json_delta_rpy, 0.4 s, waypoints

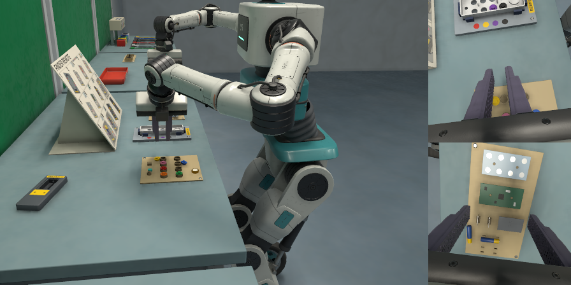R 400 -279 880, 1 0 -100, 100 6 1, 98. L 393 174 865, 4 -54 -84, -100 -6 -1, 20. Base. Camera 334 1197 1252, -8 -93 -37, -100 8 2

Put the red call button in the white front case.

{"right": {"position": {"x": -0.1, "y": 0.1, "z": 0.1}, "rotation": {"roll": -0.1, "pitch": 0.0, "yaw": 0.0}}, "left": {"position": {"x": -4.3, "y": 89.4, "z": -6.0}, "rotation": {"roll": 0.2, "pitch": 0.3, "yaw": -0.1}}, "base": {"forward": 0.2, "left": 0.0, "turn_left": 0.0}}
